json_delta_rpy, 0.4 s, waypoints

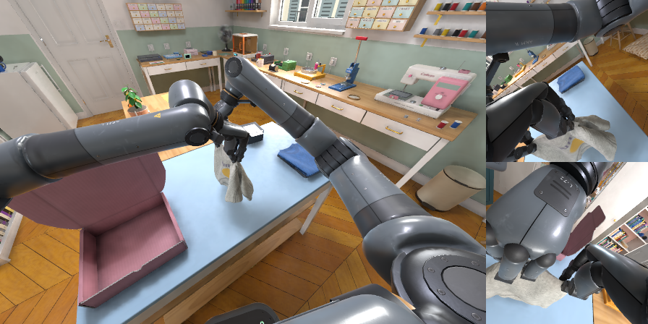R 597 -50 245, 1 0 -100, -21 98 0, 0, tips 13 39 123, 24 51 125, 6 45 63, -14 43 56. L 500 -96 248, -2 -1 -100, -45 90 0, 0, tips 15 -37 124, 24 -50 125, 6 -50 123, -13 -48 121. Base. Head -14 43. Camera 130 -20 579, 71 -18 -68, -25 -97 0

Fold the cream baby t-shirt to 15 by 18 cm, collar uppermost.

{"right": {"position": {"x": 12.1, "y": -36.6, "z": -1.7}, "rotation": {"roll": 0.0, "pitch": 0.1, "yaw": -0.1}, "thumb": {"thumb_x": 5.6, "thumb_y": 20.8, "thumb_z": -8.0}, "index": {"index_x": -1.8, "index_y": -21.0, "index_z": -10.4}, "middle": {"middle_x": 0.0, "middle_y": 0.0, "middle_z": -0.1}, "ring": {"ring_x": 0.2, "ring_y": 0.1, "ring_z": 0.0}}, "left": {"position": {"x": 11.3, "y": -36.4, "z": -2.7}, "thumb": {"thumb_x": 5.3, "thumb_y": -26.9, "thumb_z": -11.1}, "index": {"index_x": -1.0, "index_y": 17.3, "index_z": -8.2}, "middle": {"middle_x": 0.0, "middle_y": 5.9, "middle_z": -2.8}, "ring": {"ring_x": -0.1, "ring_y": -0.6, "ring_z": -0.1}}, "head": {"pan": 0.2, "tilt": 0.0}}
